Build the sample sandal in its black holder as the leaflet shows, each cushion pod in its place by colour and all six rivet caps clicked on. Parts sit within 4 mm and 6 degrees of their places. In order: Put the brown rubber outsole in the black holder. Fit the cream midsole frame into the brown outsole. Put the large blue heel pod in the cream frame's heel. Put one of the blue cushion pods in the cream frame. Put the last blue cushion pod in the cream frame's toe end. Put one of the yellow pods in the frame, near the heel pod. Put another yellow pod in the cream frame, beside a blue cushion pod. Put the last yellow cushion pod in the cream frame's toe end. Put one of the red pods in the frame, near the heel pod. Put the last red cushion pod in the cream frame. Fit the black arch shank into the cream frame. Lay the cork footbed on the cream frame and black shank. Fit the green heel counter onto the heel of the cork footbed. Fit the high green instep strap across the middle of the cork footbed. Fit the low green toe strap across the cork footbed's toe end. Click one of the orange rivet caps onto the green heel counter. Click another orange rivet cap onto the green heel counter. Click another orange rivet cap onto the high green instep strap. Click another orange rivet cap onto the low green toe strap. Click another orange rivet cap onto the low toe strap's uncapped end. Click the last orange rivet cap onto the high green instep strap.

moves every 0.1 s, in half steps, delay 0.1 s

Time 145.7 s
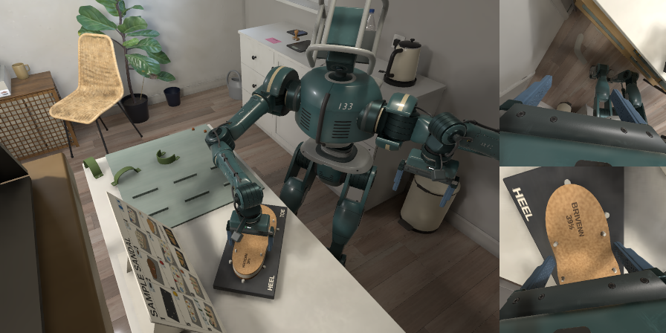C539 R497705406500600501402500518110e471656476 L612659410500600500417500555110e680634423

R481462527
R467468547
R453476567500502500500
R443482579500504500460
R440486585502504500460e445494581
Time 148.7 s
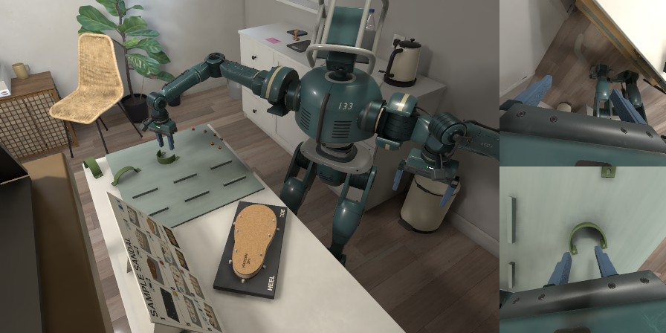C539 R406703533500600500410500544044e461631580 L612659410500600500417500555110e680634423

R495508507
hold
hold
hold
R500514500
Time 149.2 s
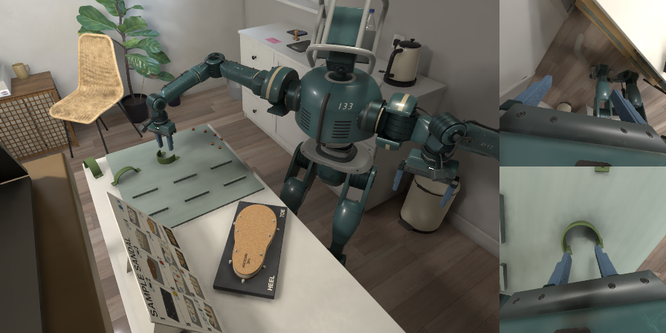C539 R405704534500600500410500544044e461631580 L612659410500600500417500555110e680634423

R500528498
R500536498
R498536500
R500530500
R500520500500500500513
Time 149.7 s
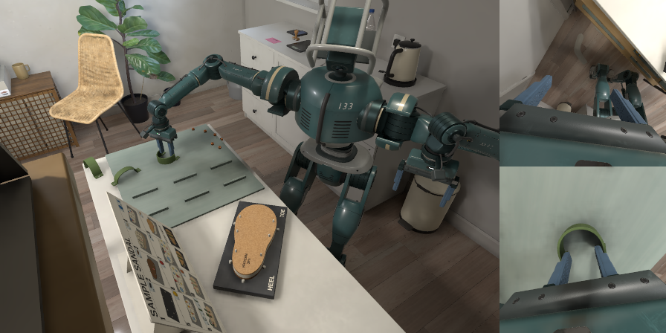C539 R405713534500600501410500544044e459632578 L612659410500600500417500555110e680634423

R500510500
hold
hold
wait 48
R500492502
R502482498
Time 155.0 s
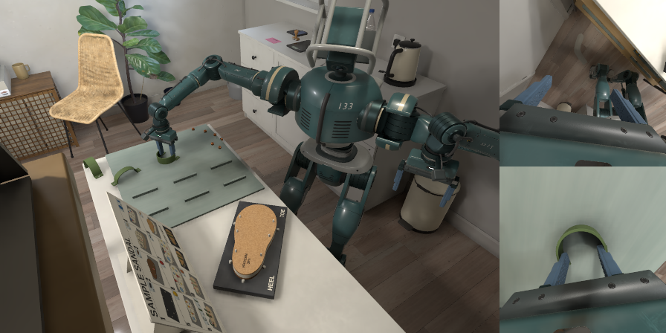C539 R405713534500600501410500544053e459632578 L612659410500600500417500555110e680634423

R509472485
R518468469
R532468447500498500500
R545470429
R551476418498498500500
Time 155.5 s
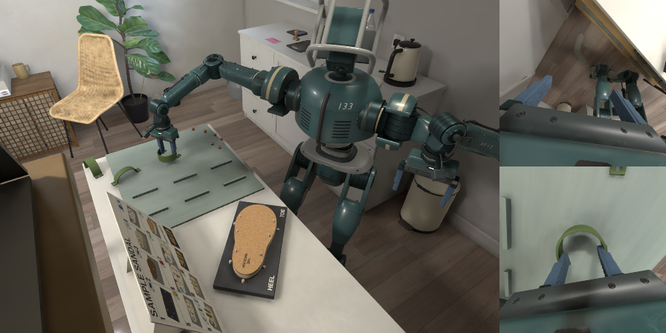C539 R410706525500600500410500543053e459632578 L612659410500600500417500555110e680634423

R554478414498496500500
R554482414500496500500
R554484414500496500500
R556484413500494500500
R556484413500494500500
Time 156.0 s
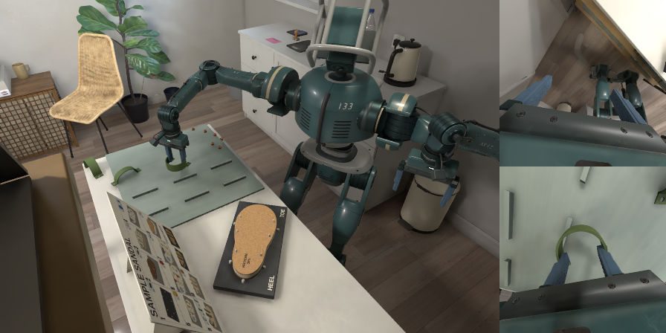C539 R425700502499600500408499540053e453638569 L612659410500600500417500555110e680634423

R554488412500494498500
R554488412498494498500e473526434
R556488413498494500500e476522429
R556488413500494500500
R556492413500494500500
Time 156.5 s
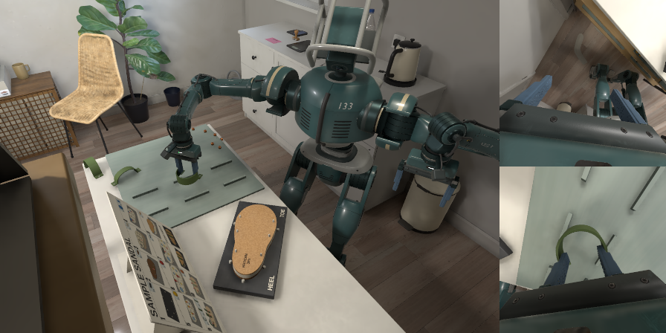C539 R443696475500600500406500534053e447646550 L612659410500600500417500555110e680634423

R554492412500494500500
R556492415500494500500
R554492414498494500500
R554494412498494500500e505508405
R556494413500496500500
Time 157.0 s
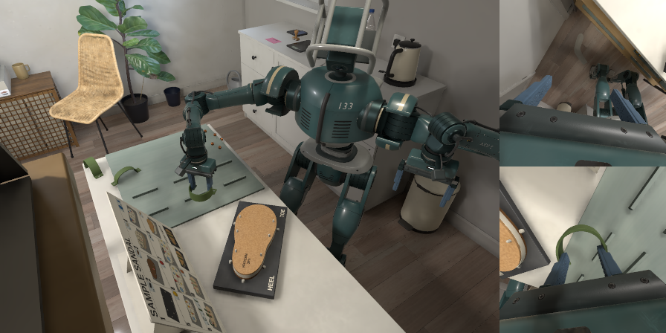C539 R458694451500600500404500528053e446651524 L612659410500600500417500555110e680634423

R556494413500496500500
R556494413500494500500
R556496413498494500500
R556498413498494500500
R554498412498494500500
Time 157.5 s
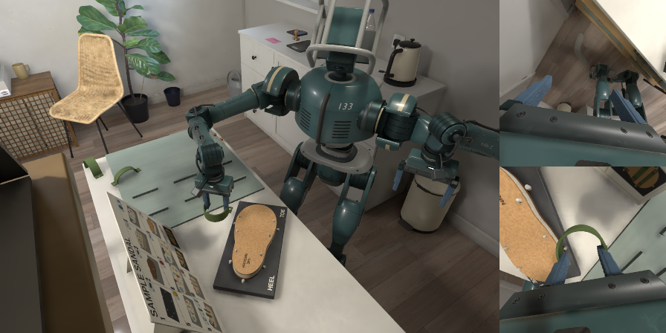C539 R472693429500600500403500524053e454652498 L612659410500600500417500555110e680634423

R556500413498494500500
R556504413500496502500e555484419
R554506412500496502500
R551508418
R546514427
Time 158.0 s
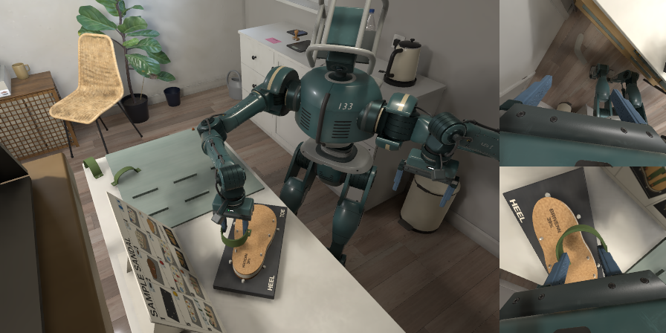C539 R489694403500600500402499520053e470649475 L612659410500600500417500555110e680634423

R532518447
R520520469
R507514485
hold
hold
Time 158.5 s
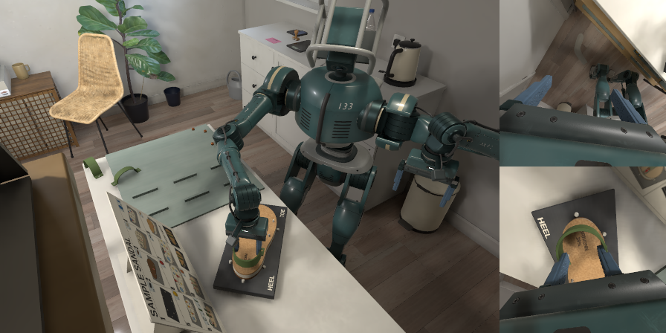C539 R494698395499600500402499520053e479649468 L612659410500600500417500555110e680634423

R500500500
hold
R500504500
R498508500
R498510500
R500510500500500498500
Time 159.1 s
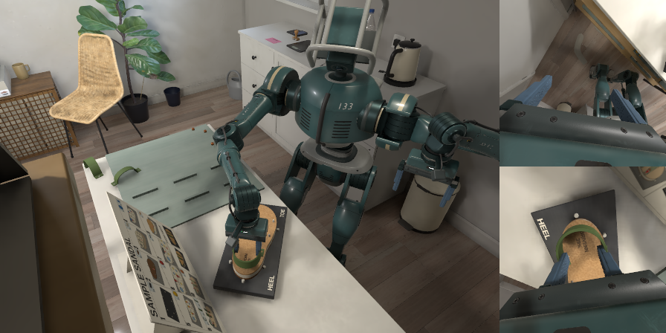C539 R494699395499600500402499520053e479650468 L612659410500600500417500555110e680634423

R502510500
R500510500
R500510500
R500510500
R500510500
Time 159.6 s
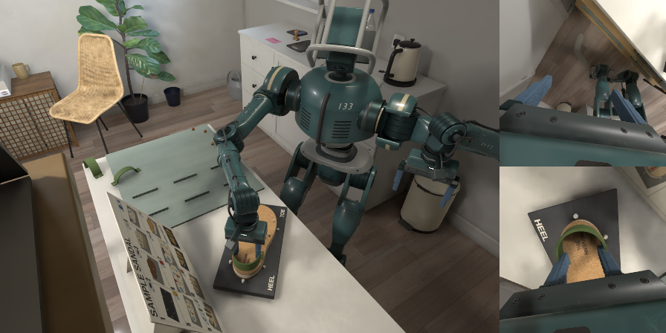C539 R494702395500600500402500520053e479651469 L612659410500600500417500555110e680634423

R500508500
R500506500
R500504500500500500492
hold
hold
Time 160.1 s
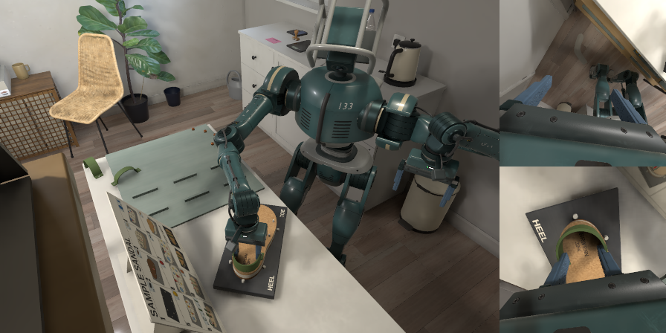C539 R494703395500600500402500520045e480652469 L612659410500600500417500555110e680634423

hold
hold
hold
R500470500
R497442504
R483438527
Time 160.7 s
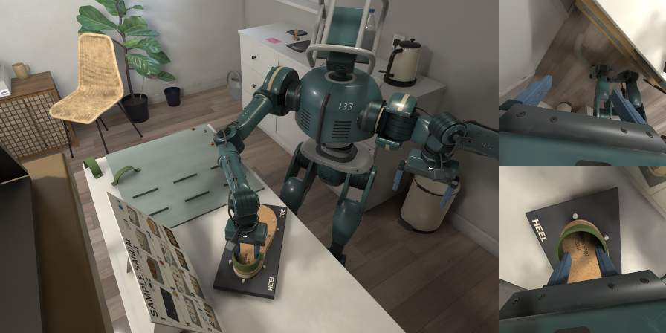C539 R494697395500600500402500520045e479649469 L612659410500600500417500555110e680634423

R466454553
R450466572502498500500e430494561
R444476587e426496572
R441484593504496501500e431500579
R439490593506496501505e439494580
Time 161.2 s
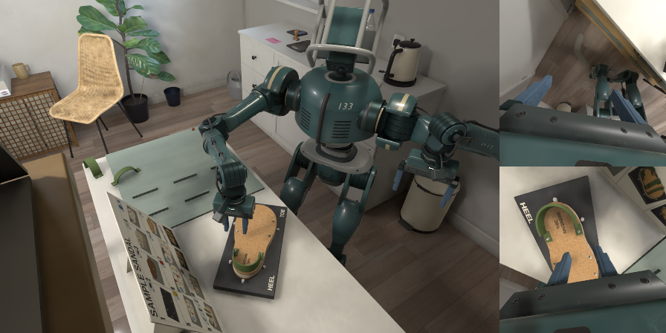C539 R483688412500600500402499519045e461648485 L612659410500600500417500555110e680634423

R439492593506496501500e444486583
R438492595508494501500e449476588
R440494597508492501500e458478588
R440496595508494501500e466486587
R439498593509494504500
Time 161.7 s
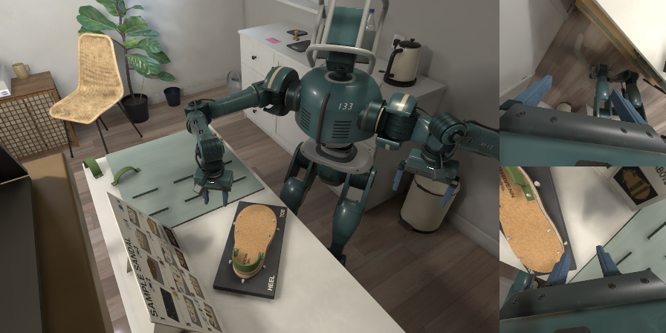C539 R464686440497600506401497513050e448643509 L612659410500600500417500555110e680634423

R438498595509492504500
R438498595508494501500
R438498595508494501500
R439498593508494503500
R441500593508494503500
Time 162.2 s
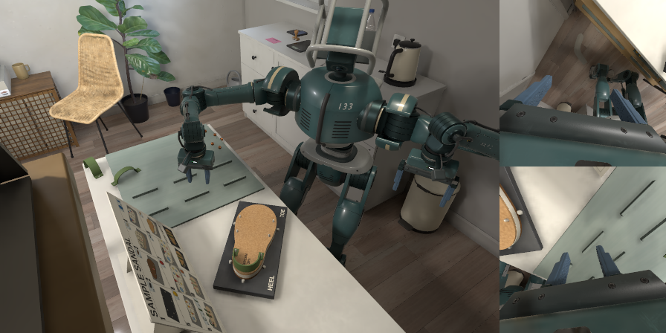C539 R449686464495599512400494506050e444642534 L612659410500600500417500555110e680634423

R441502593509494504500
R439502593509492504500
R439500593508492503500
R439500593508494503500
R441502593508494503500
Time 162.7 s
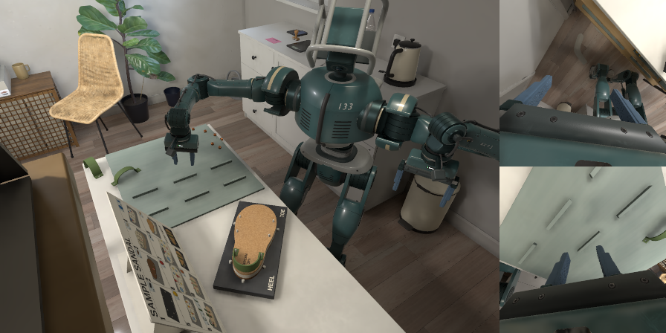C539 R430686492490598519400490499050e448640555 L612659410500600500417500555110e680634423

R441504591507494505500
R439504591507494505500
R439502593508494503500
R439502593506494503500
R439504593505494505500
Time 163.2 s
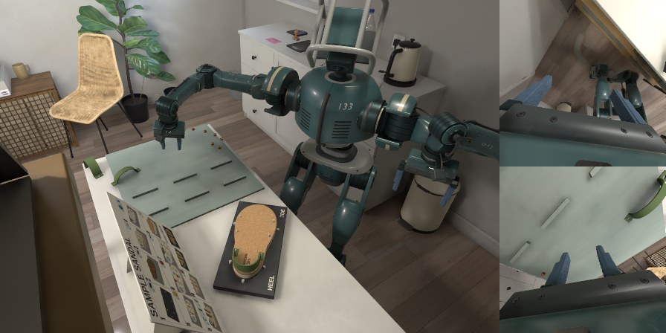C539 R415687515486596524401487492050e455636571 L612659410500600500417500555110e680634423

R441506593507494505500
R441506593507494505500
R439506593508492503500
R439506591507492505500
R441508591507494505500
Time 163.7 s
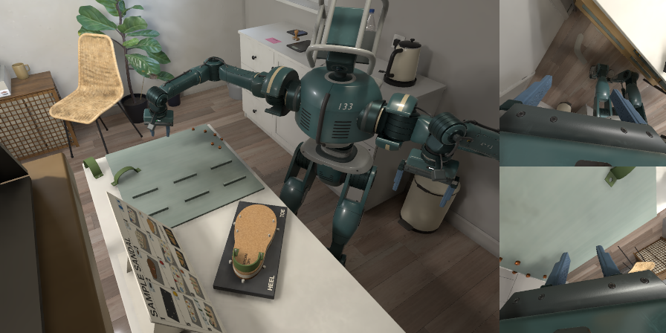C539 R398688540481594528402484485050e461633580 L612659410500600500417500555110e680634423

R441508591505494505500
R439510591505494505500
R439512591505496505500e500506502
R439514589504496503500
R440516587504496503500
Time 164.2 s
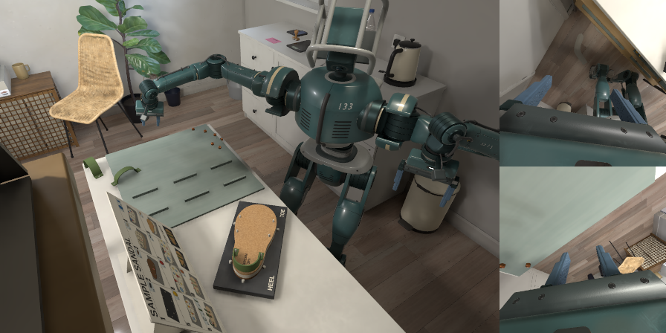C539 R379691568476592532404482479050e461633581 L612659410500600500417500555110e680634423

R444518583
R450522574502498502500
R462524554
R476522532
R490514512
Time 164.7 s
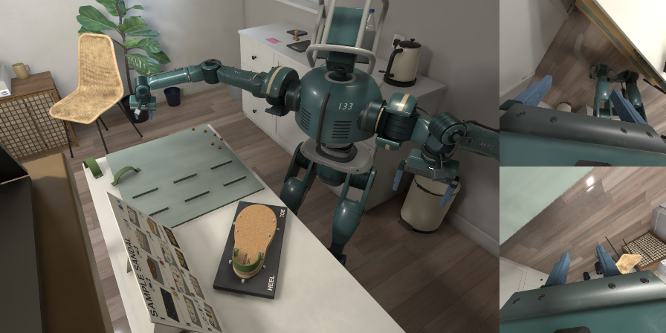C539 R368697586474591533404481477050e456636574 L612659410500600500417500555110e680634423

hold
hold
hold
R498500500
B497497505
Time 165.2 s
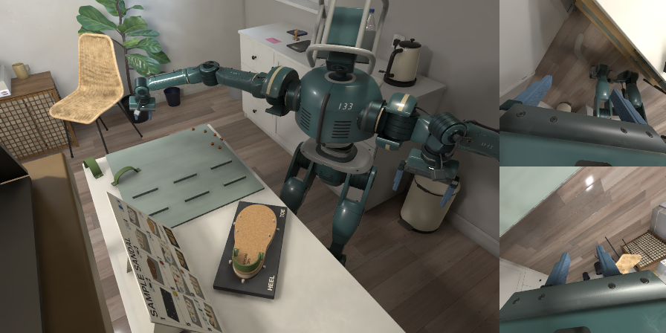C539 R367698587474591533405481477050e456637573 L612659410500600500417500555110e680634423

B492493513
B486487523
B481481532
B477476540
B473472546
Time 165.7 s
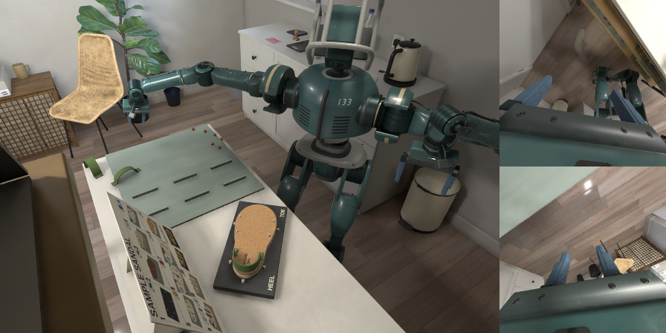C539 R357698575470591530408481466050e448637572 L620659428500600500411500545110e685634445

B470468552
B467465557
B465464561
B465463562
B465462562
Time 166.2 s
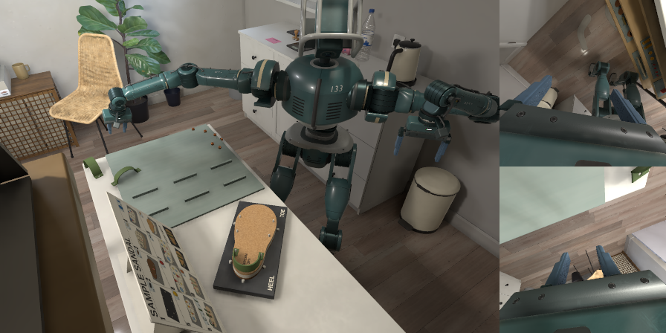C539 R340697550464591522418481446050e430637568 L630659466500600500403500524110e690634496

B465463561
B466465559
B469467555
B472470549
B476474543
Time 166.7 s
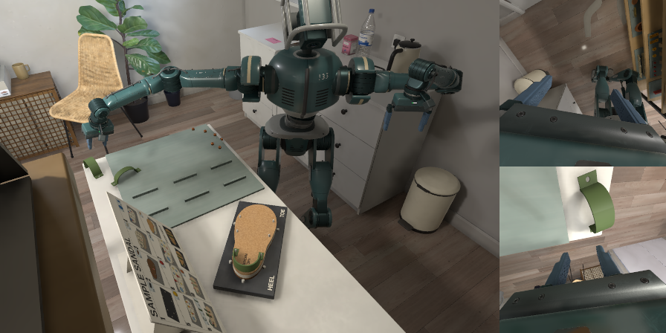C539 R331698526461591515430481431050e414637560 L631659500500600500400500505110e683634546

B480479536
B484485527
B489490517
B495495508
hold
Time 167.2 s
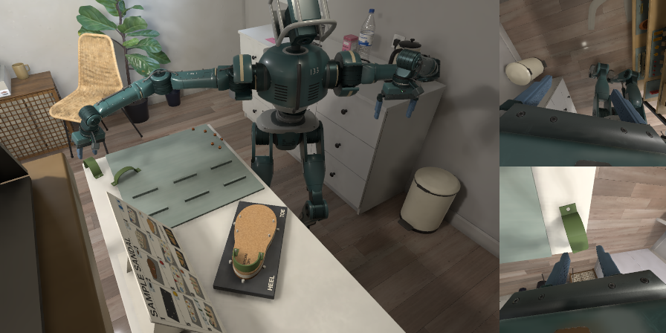C539 R328698514459591511436481425050e407637555 L629659516500600500400500496110e677634566

hold
hold
hold
hold
hold
R504508503
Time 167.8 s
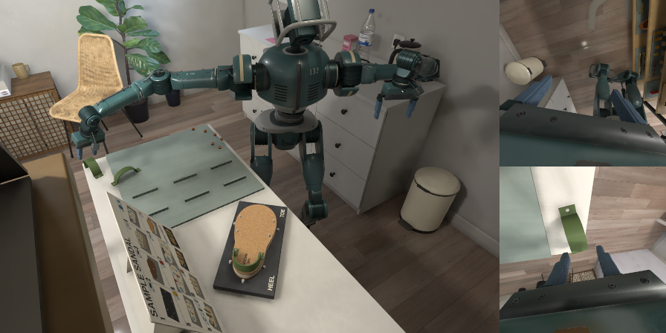C539 R328698514459591511436481425050e407637555 L630659515500600500400500496110e677634566

R506520503
R499526504
R493530505
R489526504
R491520503
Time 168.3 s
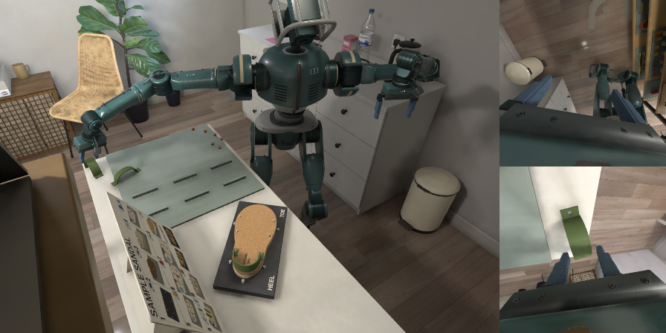C539 R327705515460591511436481425050e408638554 L630659515500600500400500496110e677634566

R496510501
hold
hold
R500500500500500500482
hold
hold
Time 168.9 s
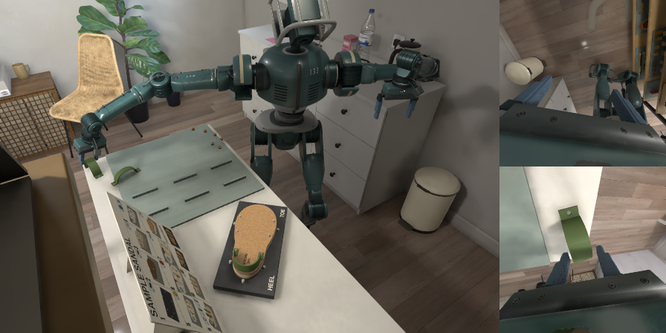C539 R326706515459591511436481425042e408639553 L630659515500600500400500496110e677634566

hold
hold
hold
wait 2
R500472500
R505444497
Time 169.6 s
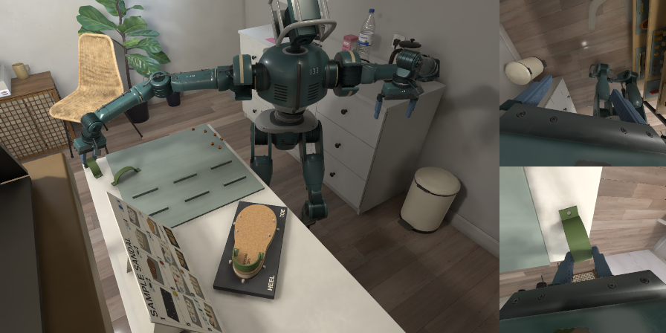C539 R326703515459591511436481425034e408638553 L629659515500600500400500496110e677634566

R524434488
R545440476500498500500
R566452463
R580464453500496500500
R587472449500494500500
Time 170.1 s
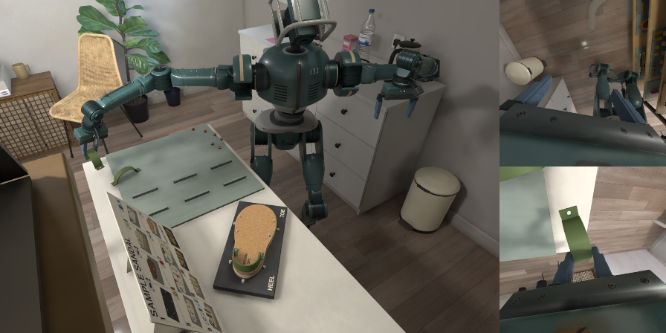C539 R341688507459591510438481424034e407634562 L630659515500600500400500496110e677634566

R591478447500494500500
R593484448500492498500
R593486446500490498500
R592488443500488498500
R592490443500488498500
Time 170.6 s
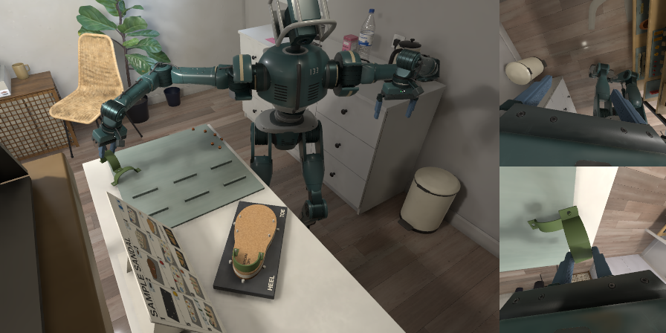C539 R366683493458590507445480419034e407633562 L630659515500600500400500496110e677634566

R593492446500490498500
R593492446500490500500
R593492446500488500500
R593494446500488498500
R591496445500490498500
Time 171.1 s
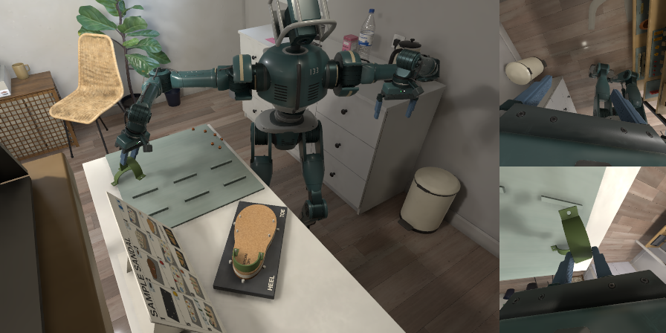C539 R391681478458591502454480414034e408636552 L630659515500600500400500496110e677634566

R591496445500490500500
R593496446500488500500e513510437 Le500500500
R593496448500488500500
R591496447500490500500
R593500446500490498500
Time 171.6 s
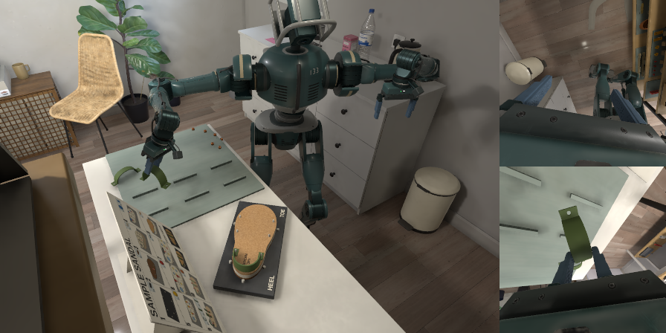C539 R415680465457590498462480410034e412640534 L630659515500600500400500496110e677634566

R593500446500488498500
R591498445500488500500
R591498445500490500500
R593502446500490500500e547494431
R593504446500488500500e551478434
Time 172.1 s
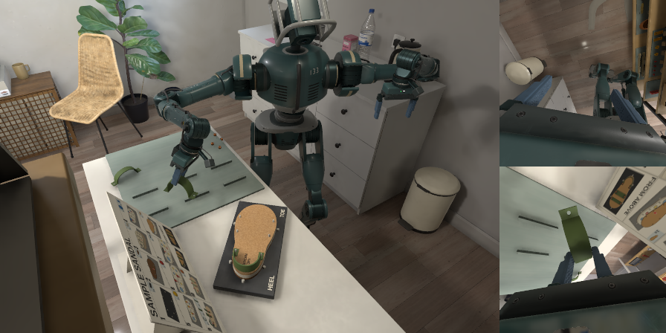C539 R440680450458591494471481406034e424642513 L630659515500600500400500496110e677634566

R593502448498488500500e554474437
R593504448498488500500e560474438
R591504445500490500500e566480441
R591504445500490500500e573490444
R593506448498490498500e576500449
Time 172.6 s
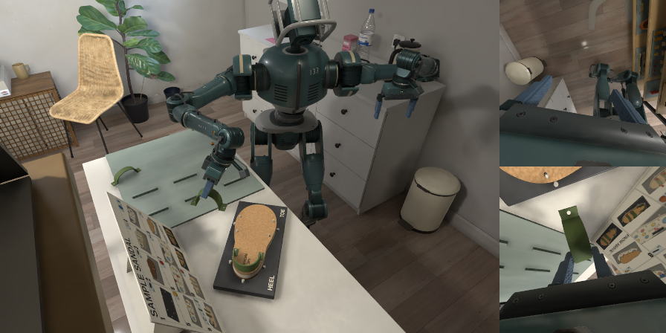C539 R466681435459591490481481404034e442636496 L630659515500600500400500496110e677634566

R593510448498492498500e584502452
R591512447500494500500e593502456
R586516451e594502464
R577520457498496500500
R555520467
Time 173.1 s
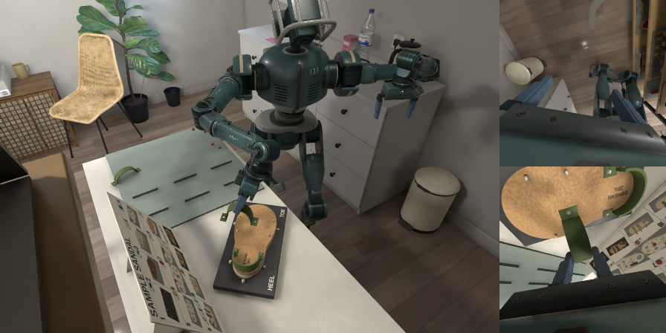C539 R493685420460591487487481403034e467637485 L630659515500600500400500496110e677634566

R534522480
R516514491
hold
hold
R498502500
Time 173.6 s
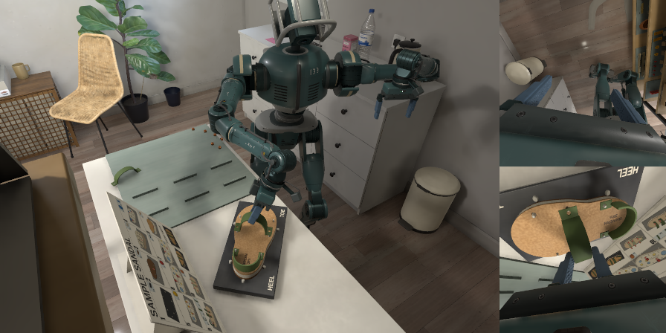C539 R497688417460591487488480403034e473638484 L630659515500600500400500496110e677634566

R498506500
R500508500498502500500
R500510500
R500510500
R500510500498500502500
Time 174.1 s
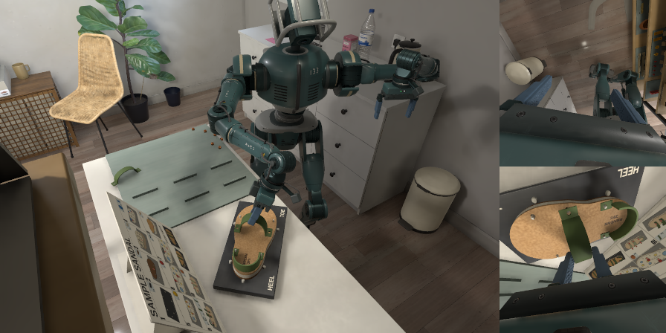C539 R497690417460591486487479403034e473640484 L630659515500600500400500496110e677634566

R500510500
R500510500500500500500
R500510500
R500512500
R498510500
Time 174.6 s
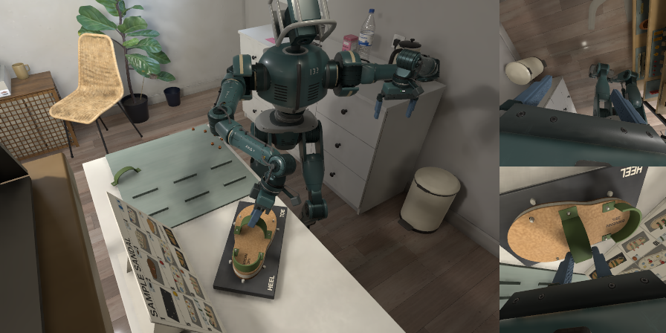C539 R497692417460590486487479403034e473641484 L630659515500600500400500496110e677634566

hold
R500502500500500500510
hold
R500502500
hold
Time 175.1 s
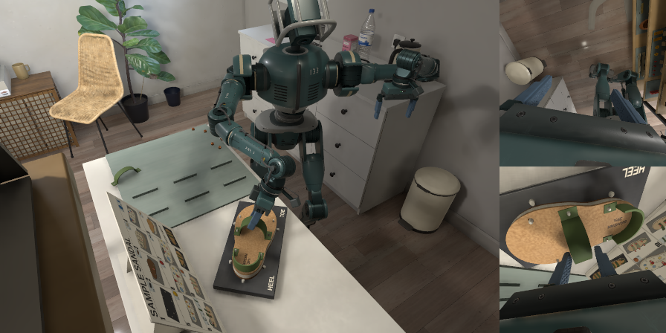C539 R497693417460590486487479403044e473642484 L630659515500600500400500496110e677634566

hold
hold
R500474500
R495450503
R479446515500502498500
R456456529500506498500
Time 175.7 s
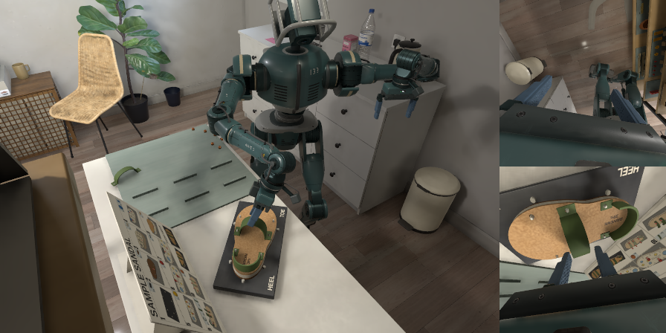C539 R496686418460590486487479403044e470638485 L630659515500600500400500496110e677634566

R431468544500512498500
R417480554503520496500e411490529
R421490553503526494500e421480532 Le500496502
R430496548501530494496e433480533
R437502544501530494500e446482529
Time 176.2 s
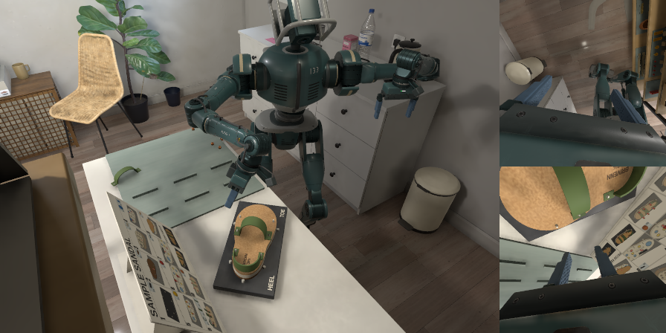C539 R475680432462592494467480408041e448634493 L630659515500600500400500496110e677634566

R442502540503530494500e452488530
R447502537501530492500e456496529
R449502537501530492500
R449504537501530494500
R449504535499530494500
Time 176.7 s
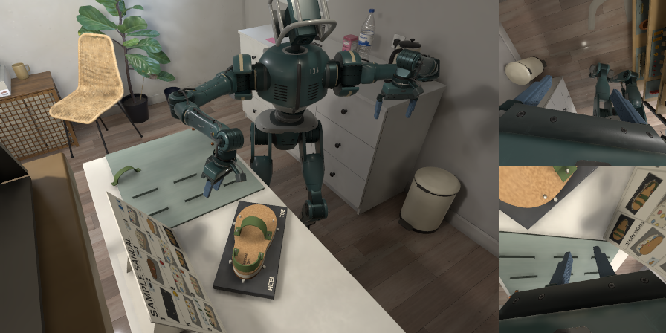C539 R460681442468594505441484421040e435633501 L630659515500600500400500496110e677634566

R449504535499530494500
R449504535499530494500
R449506535499530494500
R447506535499530496500
R447506535499530496500
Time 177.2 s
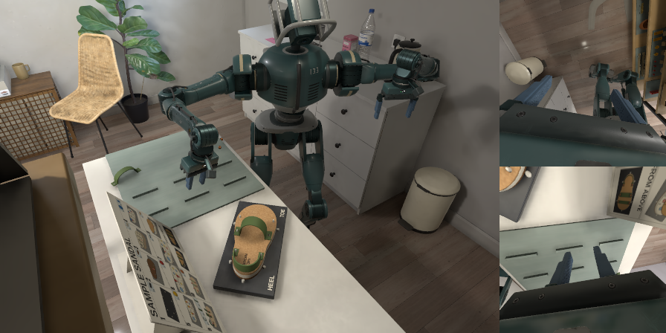C539 R447682451475596511422486439040e424635512 L630659515500600500400500496110e677634566

R449506535497530493500
R449506535497528495500
R449506535497528495500
R449508534497530495500
R449508534497530495500
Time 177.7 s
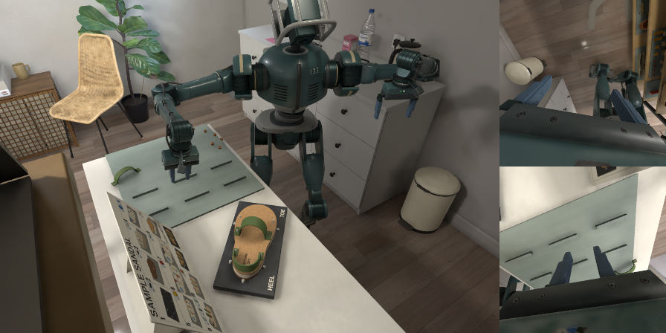C539 R432684462484598514406489467040e416636525 L630659515500600500400500496110e677634566

R449508534495530495500
R449508534495530495500
R449508534496530497500
R447508533496530497500
R447510533494528497500
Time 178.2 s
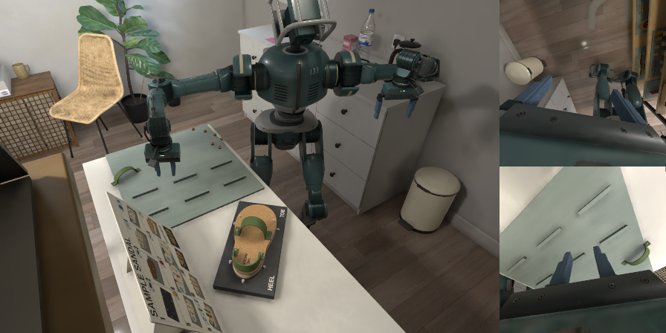C539 R419686470491599514401492493040e411637538 L630659515500600500400500496110e677634566

R450510532494528497500
R450510532494530497500
R448510531494530497500
R447510533494530499500
R449512534494530499500
